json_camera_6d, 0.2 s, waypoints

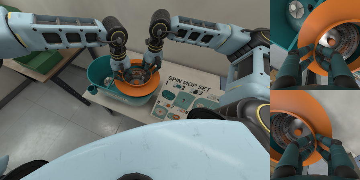R 82 -109 491, 0 47 88, 96 -25 14, 0, tips 18 -7 131, 19 7 131, -19 7 131, -19 -7 131. L -63 -71 471, 0 47 88, 96 -25 13, 0, tips 18 7 131, 19 -7 131, -19 -7 131, -19 7 130. Base. Camera 613, 0 -47 -88
{"right": {"position": [0.082, -0.109, 0.491], "rotation": [-0.287, -0.844, 0.454, 0.958, -0.252, 0.136], "gripper": 0.000, "thumb": [0.018, -0.007, 0.131], "index": [0.019, 0.007, 0.131], "middle": [-0.019, 0.007, 0.131], "ring": [-0.019, -0.007, 0.131]}, "left": {"position": [-0.063, -0.071, 0.471], "rotation": [-0.277, -0.848, 0.452, 0.961, -0.245, 0.129], "gripper": 0.000, "thumb": [0.018, 0.007, 0.131], "index": [0.019, -0.007, 0.131], "middle": [-0.019, -0.007, 0.131], "ring": [-0.019, 0.007, 0.130]}, "base": [0.000, 0.000, 0.000]}

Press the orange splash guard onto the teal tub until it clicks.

{"right": {"position": [0.082, -0.105, 0.498], "rotation": [-0.285, -0.844, 0.453, 0.958, -0.251, 0.135], "gripper": 0.001, "thumb": [0.019, 0.007, 0.124], "index": [0.020, -0.014, 0.119], "middle": [-0.019, -0.015, 0.118], "ring": [-0.018, 0.014, 0.120]}, "left": {"position": [-0.063, -0.067, 0.477], "rotation": [-0.277, -0.847, 0.453, 0.961, -0.245, 0.129], "gripper": 0.000, "thumb": [0.019, -0.007, 0.125], "index": [0.019, 0.014, 0.119], "middle": [-0.019, 0.013, 0.119], "ring": [-0.019, -0.013, 0.118]}, "base": [0.000, 0.000, 0.000]}
